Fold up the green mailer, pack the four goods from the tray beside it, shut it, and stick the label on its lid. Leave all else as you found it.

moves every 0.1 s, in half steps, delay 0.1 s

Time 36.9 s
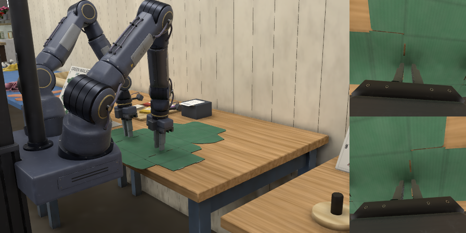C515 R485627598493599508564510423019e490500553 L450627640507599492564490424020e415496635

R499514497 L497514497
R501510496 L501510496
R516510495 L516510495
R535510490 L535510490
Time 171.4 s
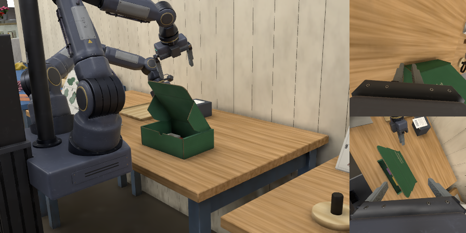C515 R502549603515589543589469534110e424478545 L499607663541584463553446435020e405535665

R464504535477478480500 L544532440476500490500e522568503
R465504533475480480500 L539534430478500491500
R464504535476480482500 L530532425486500491500
R461506536478478485500 L523528426492500493500
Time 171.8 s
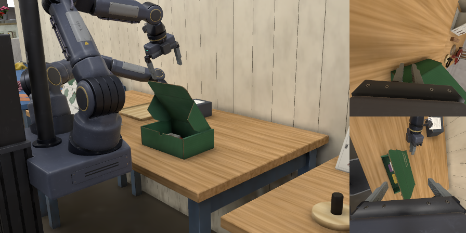C515 R494551611523593529576464554110e415486552 L509614650546573449549432446020e409547665

R477502520486486491500 L512514456497500497500
L503504482498500499500
hold
L499498497
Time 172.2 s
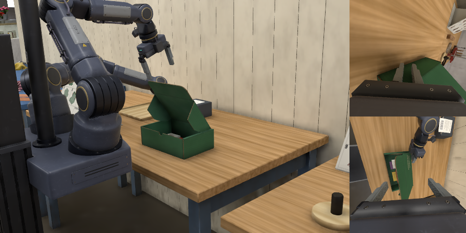C515 R490551615526594523570466563110e413488554 L511617642547571447547429447020e410548665

hold
hold
hold
R501498496
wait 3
R509530505501500498500 L497500497
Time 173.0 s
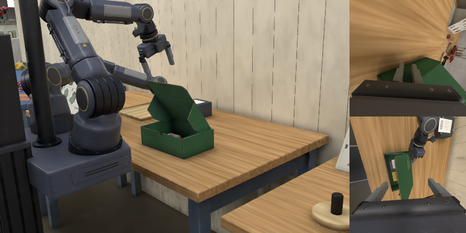C515 R490551615525594523570466563110e413488554 L511617642547571447547429447020e410548665

R517562514503500497500 L495500496
R522576517503500497500e517516533 L495500496
R522574515503498497500 L495498496
R522570515 L495498496500498500500
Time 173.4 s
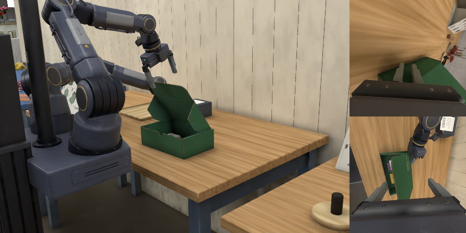C515 R494564619527593525569463563110e416492561 L510618642547571447547429447020e409548665

R521568515 L495500496
R515552511
R506534506501500498500
R495526496510500488500
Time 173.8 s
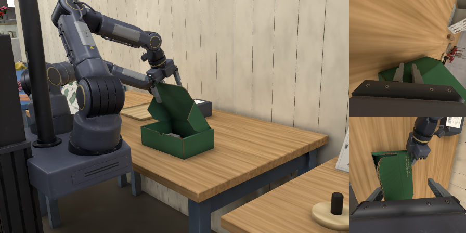C515 R498577622528593525568463563110e420496567 L509618642548571448548429448020e408548666

R485528487519500479500
R487532488524500476500 L499498496
R494534494525500474500
R503532503522500477500
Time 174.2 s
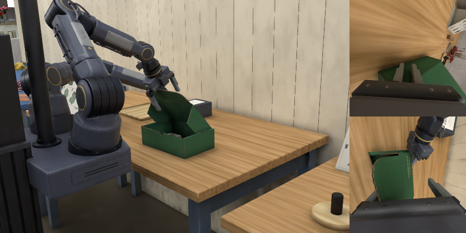C515 R495583620540584537562446557110e415493562 L509617642548571448548429448020e409548665

R514538496513504479500e580454492
R516534501512504481500e628442492
R517522514522500477500e644458501
R518514524527498475500e616492524
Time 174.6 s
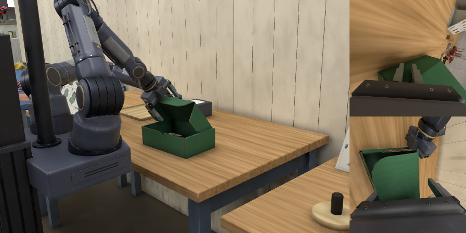C515 R497590620552573545553432550110e436484560 L509618643548570448548429448020e409548666

R523518528527498473500e578526545
R523514526524498476500e539540550
R493490496517500485500
R459456462506500495500
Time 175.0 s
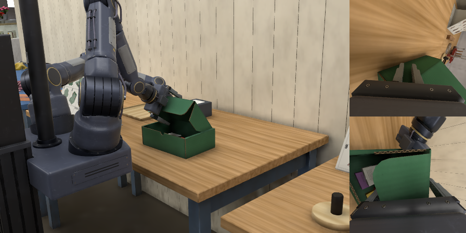C515 R500592624563553557539415536110e445488567 L509618642548570448548429448020e408548666

R452434452491500508500
R464430460482502517500e446440397
R476442476481502519500e433464418
R482456492488498517500e472474443
